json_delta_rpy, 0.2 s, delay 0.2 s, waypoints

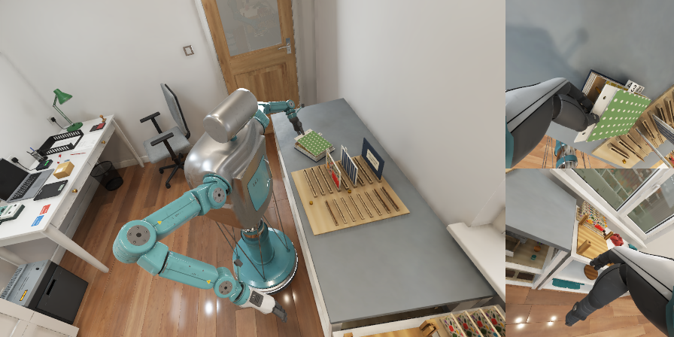R 323 -467 163, 0 0 -100, 100 0 0, 96, tips 15 -12 123, 21 106 124, 4 106 125. L 176 603 77, 60 -79 -14, 1 -17 99, 0, tips 16 -40 123, 21 -52 125, 3 -50 125. Base. Camera 549 -661 1076, -40 61 -68, 91 37 -20

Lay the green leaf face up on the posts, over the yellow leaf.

{"right": {"position": {"x": -0.1, "y": -0.1, "z": -0.1}}, "left": {"position": {"x": -0.3, "y": -0.1, "z": -8.4}, "rotation": {"roll": -0.3, "pitch": -0.1, "yaw": 0.1}, "grip": 0.01, "thumb": {"thumb_x": 2.4, "thumb_y": -36.0, "thumb_z": -21.0}, "index": {"index_x": -1.9, "index_y": 24.6, "index_z": -13.5}, "middle": {"middle_x": 2.7, "middle_y": 11.0, "middle_z": -6.2}}, "base": {"forward": -0.3, "left": 0.5, "turn_left": 0.0}}
